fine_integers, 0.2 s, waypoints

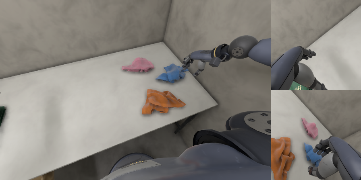R 415 -425 1056, 3 1 -100, 96 28 3, 42, tips 15 19 124, 21 75 125, 4 76 125, -12 76 121, -28 78 109. L 469 388 1114, 9 0 -100, -100 0 -9, 96, tips 15 13 123, 21 -103 125, 4 -106 125, -13 -107 122, -28 -104 102. Base. Head -20 55. Camera 117 -25 1482, 54 -20 -82, -34 -94 0
41499,-42549,105593,18784,24922,384,4180,1482,1860,12442,2104,7516,12530,374,7565,12510,-1215,7609,12135,-2804,7756,10913,46873,38814,111404,-21755,21771,-954,9600,1528,1252,12289,2108,-10330,12502,361,-10634,12507,-1284,-10696,12180,-2836,-10448,10217,0,0,0,-3482,9611

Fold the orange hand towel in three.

39813,-43011,102287,17543,26000,191,4159,1499,1861,12444,2100,7523,12528,377,7571,12506,-1212,7615,12131,-2798,7775,10912,46952,38755,111454,-21714,21791,-1132,9600,1521,1177,12313,2155,-10605,12469,356,-10650,12504,-1299,-10727,12133,-2857,-10487,10200,-1,0,-2,-3406,9627
